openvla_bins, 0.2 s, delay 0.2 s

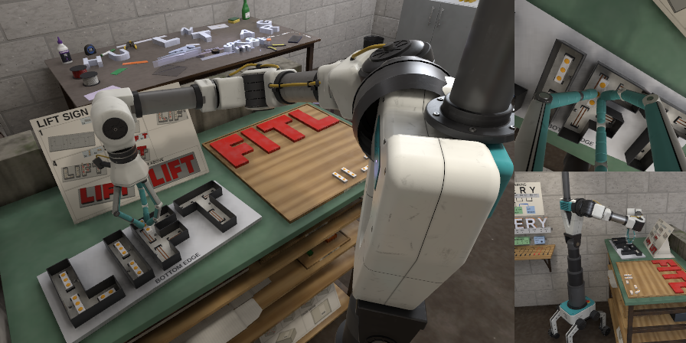R -282 128 877, 4 79 61, 75 -43 51, 4, tips 0 -12 198, 5 5 197, -5 5 197. Base. Camera 1549, -3 -80 -60

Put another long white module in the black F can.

128 132 131 129 129 126 0 128 128 128 128 128 128 128 128 128 128 128 128
